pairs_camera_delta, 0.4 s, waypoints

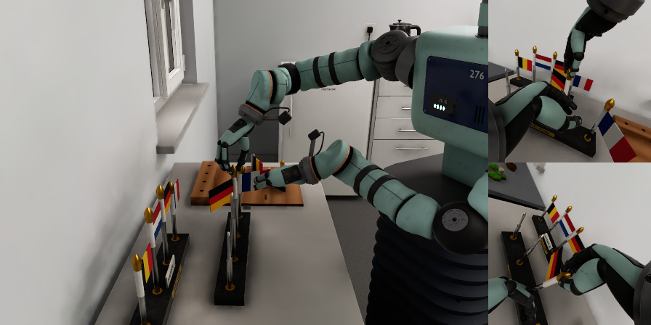R -24 13 975, 2 92 39, -89 19 -41, 9, tips 12 28 103, 20 50 105, 6 50 105. L 45 46 1024, -48 23 84, 82 -23 53, 13, tips 13 -27 104, 18 -52 106, 4 -52 105. Base. Camera 589, -1 -92 -38

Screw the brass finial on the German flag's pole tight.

R: position x=-1 y=+2 z=+0 rotation rx=+0.6 ry=+41.3 rz=+17.8 grip=-9 thumb thumb_x=+2 thumb_y=+8 thumb_z=-2 index index_x=+0 index_y=-4 index_z=-1 middle middle_x=-1 middle_y=-4 middle_z=-2 | L: position x=+0 y=+0 z=+0 grip=+1 thumb thumb_x=+0 thumb_y=+0 thumb_z=+0 index index_x=+0 index_y=+0 index_z=+0 middle middle_x=+0 middle_y=+0 middle_z=+0 | base forward=+0 left=+0 turn_left=+0.0
